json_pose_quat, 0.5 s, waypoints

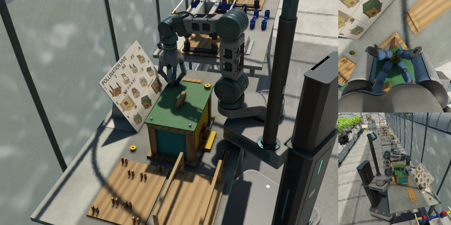R 444 201 204, 0 0 -100, -83 -55 0, 23, tips 0 -21 157, 21 0 157, 0 21 158, -21 0 157. Base. Camera -544 1068 1061, 60 -50 -62, -68 -73 -7
{"arm": {"position": [0.444, 0.201, 0.204], "rotation": [0.001, 0.881, -0.472, 0.000], "gripper": 0.023, "thumb": [0.000, -0.021, 0.157], "index": [0.021, 0.000, 0.157], "middle": [0.000, 0.021, 0.158], "ring": [-0.021, 0.000, 0.157]}, "base": [0.000, 0.000, 0.000]}

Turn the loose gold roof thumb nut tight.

{"arm": {"position": [0.443, 0.202, 0.206], "rotation": [0.000, 0.996, -0.085, 0.001], "gripper": 0.034, "thumb": [0.000, -0.026, 0.157], "index": [0.025, 0.000, 0.157], "middle": [0.000, 0.027, 0.158], "ring": [-0.026, 0.000, 0.157]}}
